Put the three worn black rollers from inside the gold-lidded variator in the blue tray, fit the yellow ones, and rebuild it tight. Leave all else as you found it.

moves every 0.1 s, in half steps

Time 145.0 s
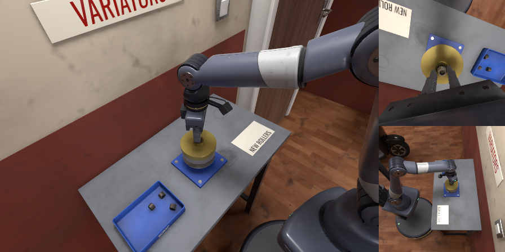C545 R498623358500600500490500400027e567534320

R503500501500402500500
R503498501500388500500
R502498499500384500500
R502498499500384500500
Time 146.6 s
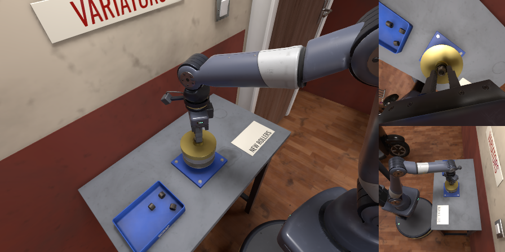C545 R498623358500600500477500597027e567534320

R503498501500382500500
R502498499501380502500
R502500499501380502500
R503498501502382499500
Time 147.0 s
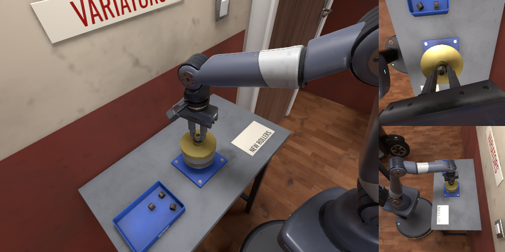C545 R498623358500600500410500544027e567534320

R503498501502382499500
R502500499500390500500
R502500499500432500500
R503498501501476502500
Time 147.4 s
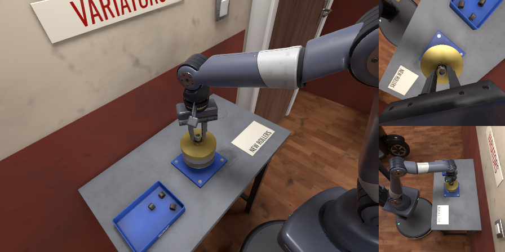C545 R498623358500600500402500481027e567534320

hold
hold
R502500499500506500473
R502500499499516498500
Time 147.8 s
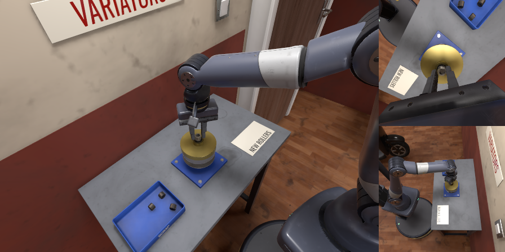C545 R498623358500600500401500484019e567534320

R502498499499544498500
R503498501500576500500
R503498501500600500500
R503498501500610500500
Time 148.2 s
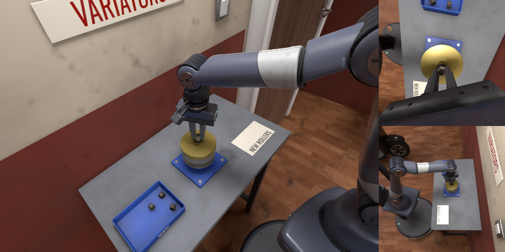C545 R498623358500600500409500543018e567534320

R503498501500618500500
R503498501498618501500
R503498501498616501500
R503498501500618500500
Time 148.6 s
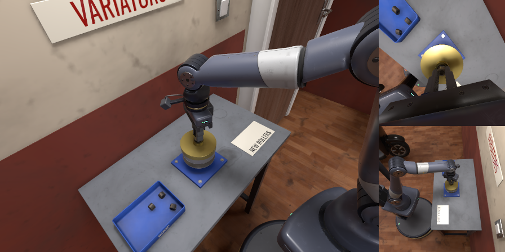C545 R498623358500600500476500597018e567534320

R503498501500618500500
R503498501500616500500
R503498501500620500500
R503498501498620501500
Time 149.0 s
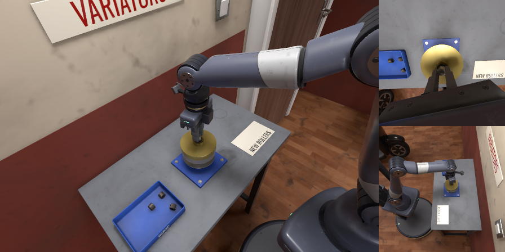C545 R498623358500600500559500581018e567534320

R503498501498618501500
R503498501500620500500
R503498501500620500500
R503498501500618500500
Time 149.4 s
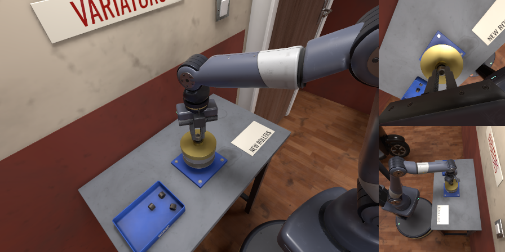C545 R498623358500600500600500505018e567534320

R503498501500618500500
R504498502498618501500
R504498502498618501500
R504498502500618500500
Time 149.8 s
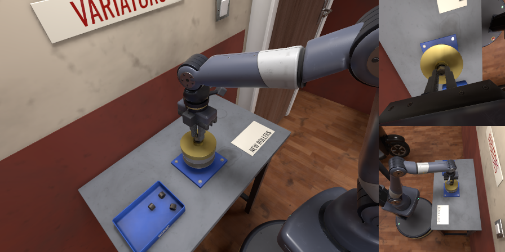C545 R498623358500600499567500426018e567534320

R504500502500616500500
R504500502500616500500
R503500501500618500500
R503500501500610500500
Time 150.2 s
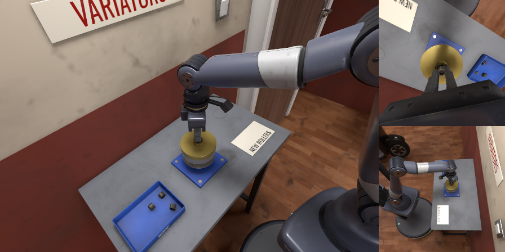C545 R498623358500600500487500401018e567534320

R503498501500570500500
hold
R504498499500504500500
hold
R504498499500500500510
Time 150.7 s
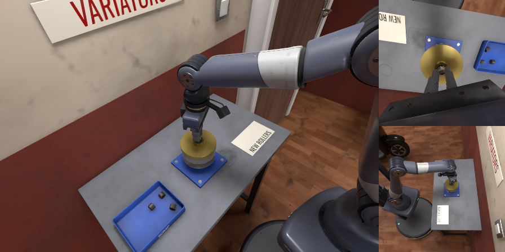C545 R498623358500600500467500406018e567534320

R504498499500494500509
R503498501500484500500
R503500501500454500500
R503500501500424500500
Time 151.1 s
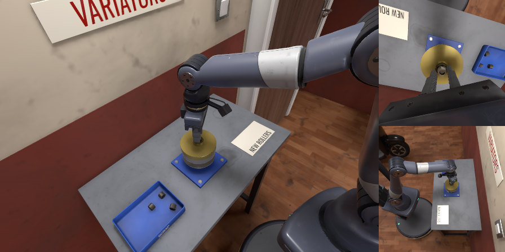C545 R498623358500600500483500401027e567534320

R503498501500404500500
R502498499500390500500
R502498499500384500500
R502498499500380500500
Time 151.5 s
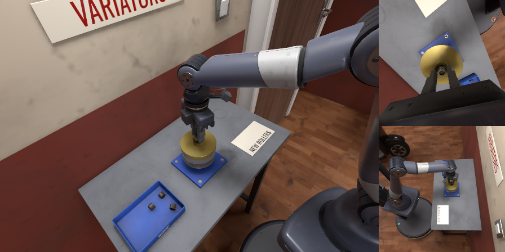C545 R498623358500600500549500413027e567534320

R503498501500384500500
R503498501501382502500
R503498501501382502500
R503500501500382500500
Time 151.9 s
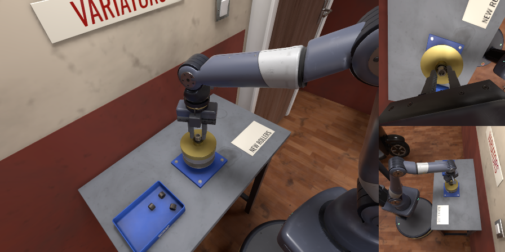C545 R498623358500600500598500482027e567534320

R503500501502380499500
R502498499502380499500
R502498499500380500500
R503500501500380500500
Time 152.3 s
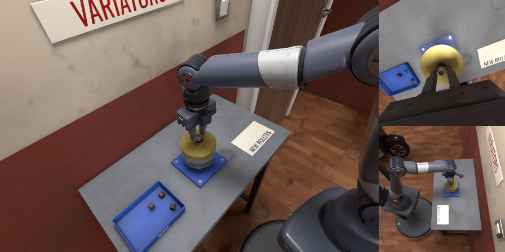C545 R498623358500600500569500573027e567534320

R503498501500382500500
R502498499500382500500
R502498499500382500500
R503498501501382502500
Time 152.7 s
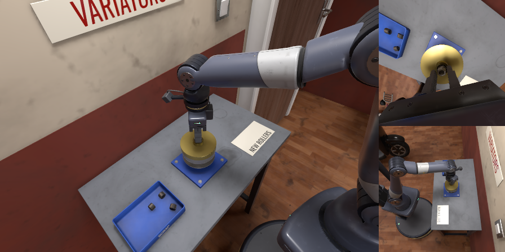C545 R498623358500600500488500599027e567534320

R503498501501382502500
R503500501500380500500
R502500499502384499500
R502498499502380499500
